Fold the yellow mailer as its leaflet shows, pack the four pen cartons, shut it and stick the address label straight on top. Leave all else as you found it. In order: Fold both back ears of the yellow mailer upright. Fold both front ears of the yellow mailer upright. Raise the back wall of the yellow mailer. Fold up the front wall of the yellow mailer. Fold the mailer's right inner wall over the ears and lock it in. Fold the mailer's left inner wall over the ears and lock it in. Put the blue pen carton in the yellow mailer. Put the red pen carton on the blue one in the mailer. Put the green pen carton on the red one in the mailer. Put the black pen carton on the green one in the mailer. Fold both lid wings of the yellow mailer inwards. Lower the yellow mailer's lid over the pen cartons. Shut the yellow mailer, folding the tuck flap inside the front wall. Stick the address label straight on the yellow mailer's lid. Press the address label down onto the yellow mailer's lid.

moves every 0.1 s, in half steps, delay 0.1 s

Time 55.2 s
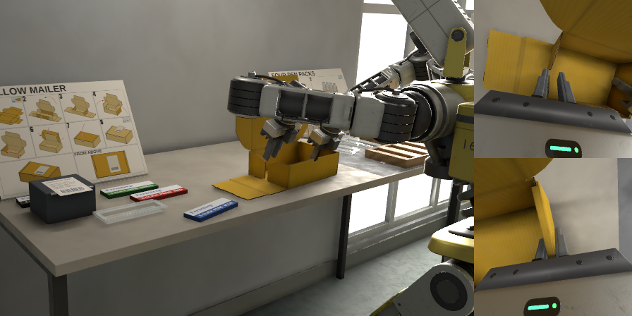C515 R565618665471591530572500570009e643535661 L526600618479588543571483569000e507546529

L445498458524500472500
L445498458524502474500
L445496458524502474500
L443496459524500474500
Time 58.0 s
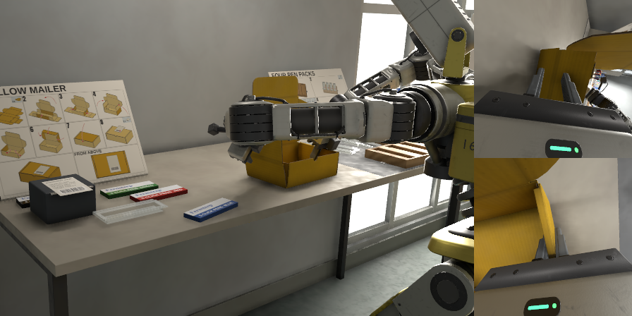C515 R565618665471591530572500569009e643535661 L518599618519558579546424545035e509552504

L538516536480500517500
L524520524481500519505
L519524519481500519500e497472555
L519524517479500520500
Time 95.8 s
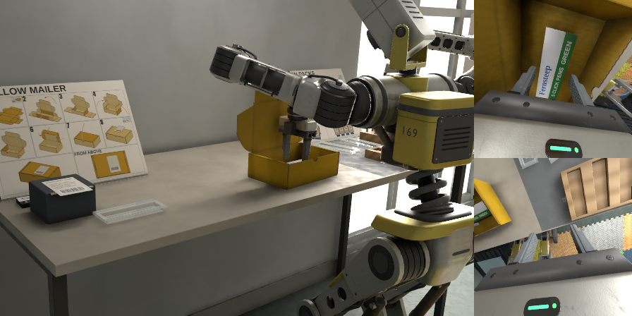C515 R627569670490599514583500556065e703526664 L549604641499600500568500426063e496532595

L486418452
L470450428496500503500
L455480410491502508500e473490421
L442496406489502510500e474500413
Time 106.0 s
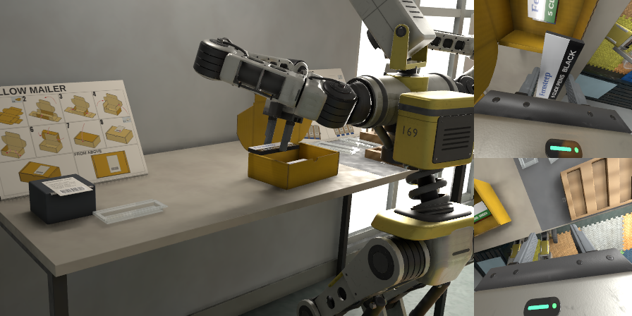C515 R627569670490599514583500556065e703526664 L534593615480597484567501425051e490529578

L567504591
L560504596502498498500e554490597
L556504598
L546502582502498498500
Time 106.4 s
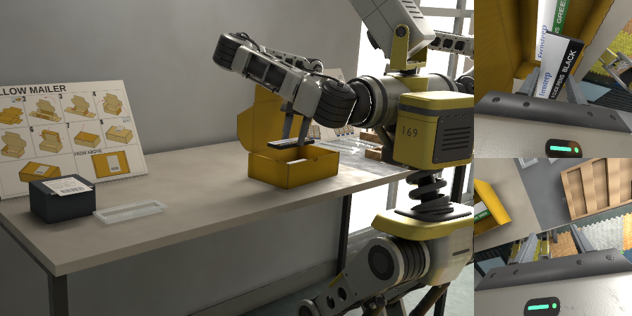C515 R627569670491599514583500556065e703526664 L547593635481597483568501426051e502527600

L525502543
hold
hold
hold
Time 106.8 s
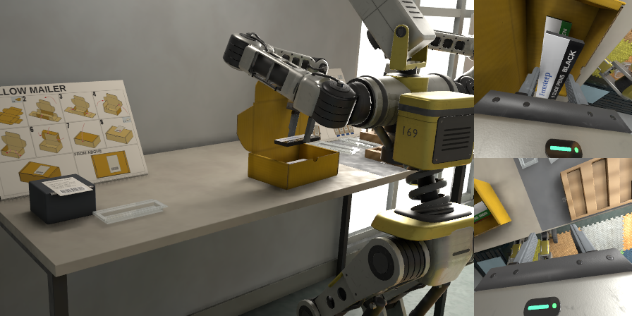C515 R627569670490599514583500556065e703526664 L550593640482597484568501427051e505527604

L501528504
L497554507
L495562507498498500500
L495558507
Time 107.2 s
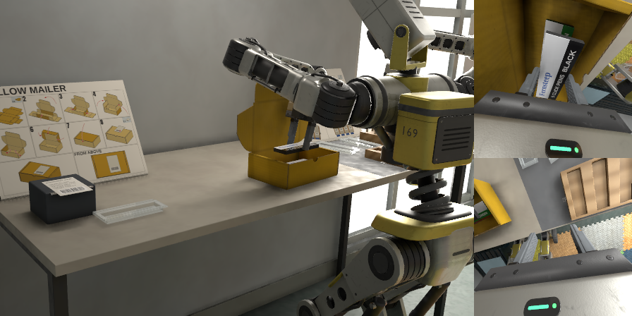C515 R627569670490599514583500556065e703526664 L549603641482597483568500427051e505532606

L497550505
L498538502500500498515
L500520500
hold
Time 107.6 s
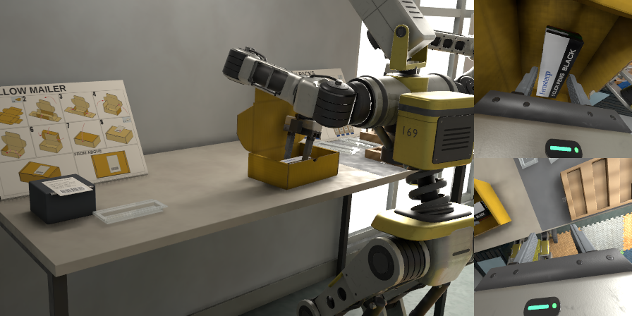C515 R627569670490599514583500556065e703526664 L549611642483597482569499427066e505537608

hold
L500494498
L501464494
L502432488
L499418480e494452473
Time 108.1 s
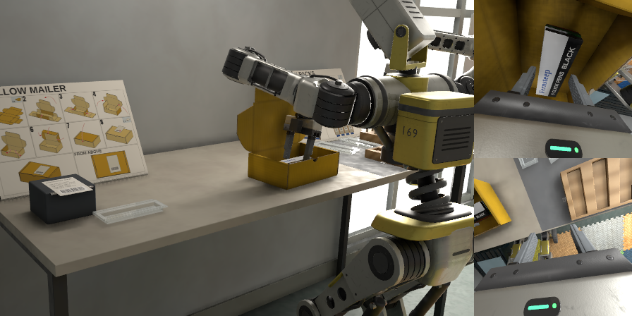C515 R627569670490599514583500556065e703526664 L549605641483597483569499427066e504533606

L497420470e493452467
L493430457
L489442447
L490466465
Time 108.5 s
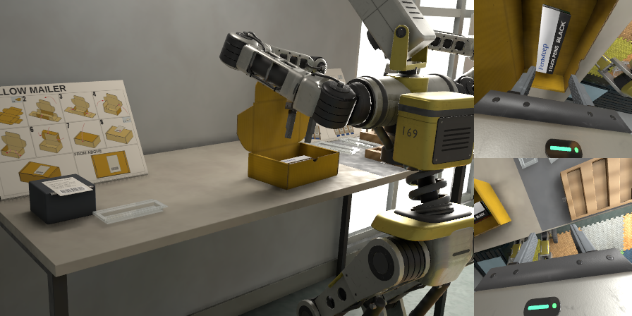C515 R627569670490599514583500556065e703527664 L548589633483597483569499427066e501524596

hold
hold
hold
B498500501
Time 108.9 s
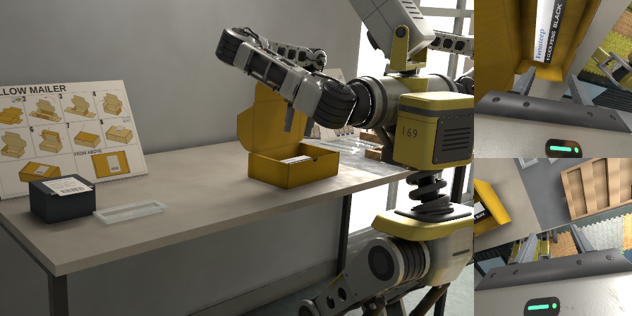C515 R627569670490599514583500556065e703527664 L547586630483597483569499427066e500524595

B490500509
B476499523
L501498496 B461499537
B452498545
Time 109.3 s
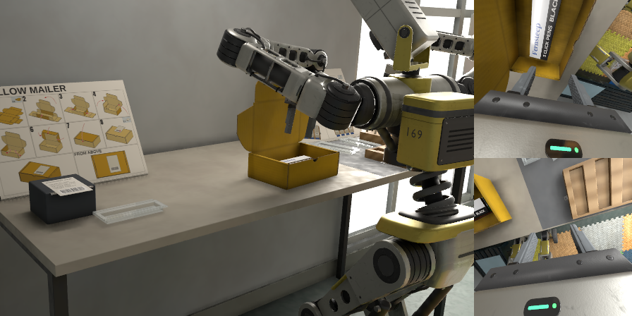C515 R626569665490599513580500560065e702527662 L548586622484597481572499431066e504524580

R500498498 B453498545
L500500500 B461499537
R498502502 B475500524
hold
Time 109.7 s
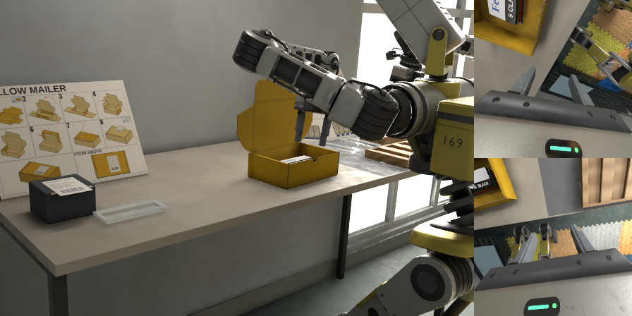C515 R625568649488599512572500570065e701526657 L553586597486597480580499440066e514524553

R501502504 L499502504
hold
hold
hold
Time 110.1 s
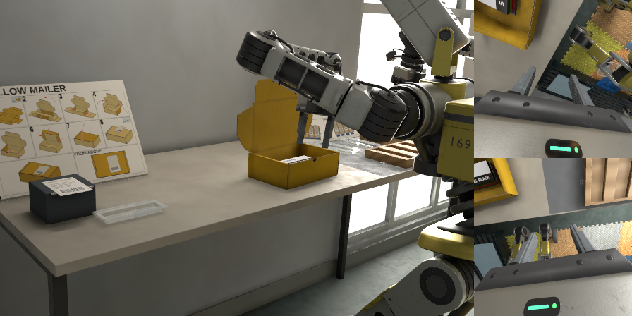C515 R625569649488599512571500570065e701527657 L553586596486597480580499441066e514524553

hold
R478496514500484500481 L466478514507504495481
R457490525500468502500 L431454527514506488500
R448488529500464502500 L416446532518508485500
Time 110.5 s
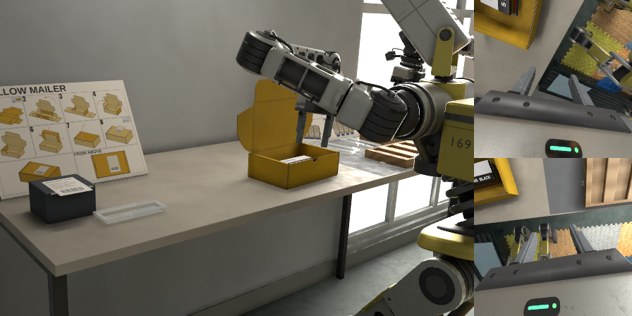C515 R622568651487599511565500576046e698525658 L549583598489598484579499439046e511524547

R450490528501464504500 L420446531518508485500
R450490528501464504500 L422446531516508487500
R450490530500464502500 L420448531516508487500
R450488530500464502500e463484510 L418448533516508487500
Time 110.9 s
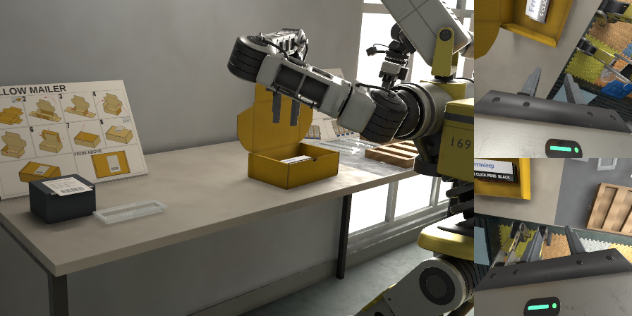C515 R611565657482598507542501591046e690523661 L531571605500600497575498434047e508527538

R450488528501464504500 L421450537516508487500
R450490528501464504500 L425462549518508487500
R450490528501464504500 L429480564518508487500e505504534
R450490528501462504500 L442502578516508487500
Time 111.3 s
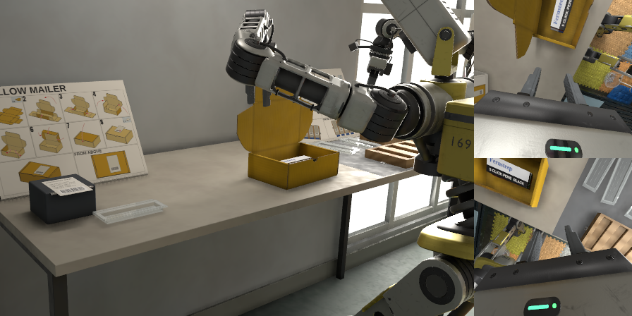C515 R600563664480598501515502599046e681520664 L513561614511599510571499430047e508528541

R452488528500462502500 L456516582516506487500
R452490530500464502500 L476516554
R452490528501464504500 L493508519504502499500
R454492528501464504500
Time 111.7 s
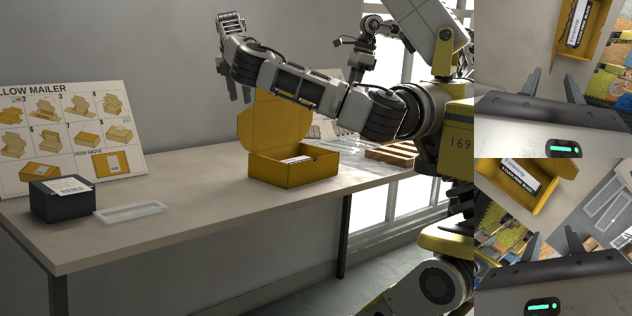C515 R589561670478597495487502599046e670520666 L505564628519597517568500427047e510530550

R452496528501464504500
R450500528500464502500e441500501 L500500502
R450502528502464502500
R452508528503464504500
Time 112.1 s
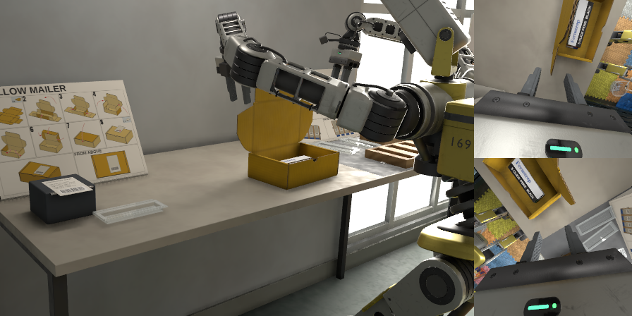C515 R578560676479597489460502592046e657521667 L505563628519597518568501427047e510530550

R452514528501464504500
R452514528500464502500
R455514523500466502500
R474510514500478502500
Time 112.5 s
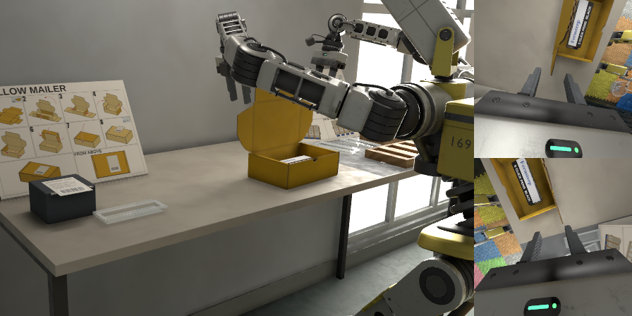C515 R567563682481597483436500577046e642525665 L506563628518597518568501427047e510530550

R493504505
hold
hold
hold
